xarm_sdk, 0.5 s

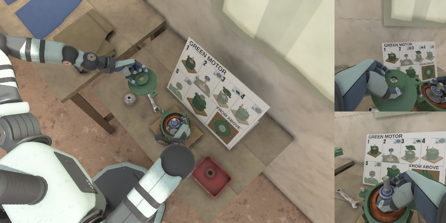R 489 -4 131, 12 76 -64, 99 -15 0, 35, tips 13 7 105, 13 71 105, 5 37 59, -9 35 52. L 495 193 248, 10 -76 -64, -99 -14 1, 30, tips 11 -10 104, 12 -68 105, 5 -38 53, -9 -36 47. Base. Camera 318 -271 1136, 17 30 -94, 75 -66 -8
right.set_servo_cartesian([488.6, -3.7, 131.2, 179.8, -50.0, 81.5])
right.set_gripper_position(366)
right.move_thumb(12.7, 6.9, 104.7)
right.move_index(12.5, 71.4, 105.4)
right.move_middle(5.5, 37.0, 58.8)
right.move_ring(-8.6, 35.2, 51.9)
left.set_servo_cartesian([494.8, 193.3, 248.2, 179.3, -50.2, -81.6])
left.set_gripper_position(317)
left.move_thumb(11.2, -10.3, 104.4)
left.move_index(11.6, -68.2, 104.8)
left.move_middle(5.4, -37.7, 52.6)
left.move_ring(-9.0, -35.9, 46.6)
base.move(0.0, 0.0, 0.0)

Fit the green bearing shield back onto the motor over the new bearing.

right.set_servo_cartesian([485.8, -15.8, 141.6, 179.8, -50.0, 81.5])
right.set_gripper_position(365)
right.move_thumb(12.6, 6.8, 104.6)
right.move_index(12.6, 71.8, 105.4)
right.move_middle(5.5, 36.6, 62.3)
right.move_ring(-8.6, 34.2, 54.9)
left.set_servo_cartesian([494.6, 193.6, 249.1, 179.3, -50.2, -81.7])
left.set_gripper_position(159)
left.move_thumb(16.4, -52.2, 89.5)
left.move_index(20.2, -21.0, 83.0)
left.move_middle(5.4, -37.8, 52.5)
left.move_ring(-9.0, -35.9, 46.5)
base.move(0.1, 0.1, 0.0)
